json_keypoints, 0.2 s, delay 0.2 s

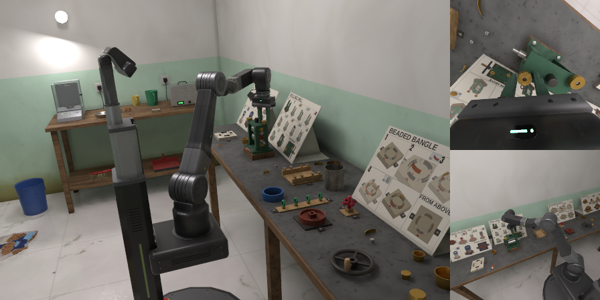R 536 372 190, 0 0 -100, -53 85 0, 35. Base. Camera -163 -1406 688, 25 92 -32, 95 -29 -8
{"arm": {"points": [535.7, 372.6, 309.9, 550.3, 349.2, 189.9, 521.4, 395.8, 189.8]}, "base": [0.0, 0.0, 0.000]}

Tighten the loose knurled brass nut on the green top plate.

{"arm": {"points": [536.0, 371.9, 310.0, 547.3, 354.0, 190.0, 525.1, 389.8, 190.0]}, "base": [0.0, -0.1, 0.000]}
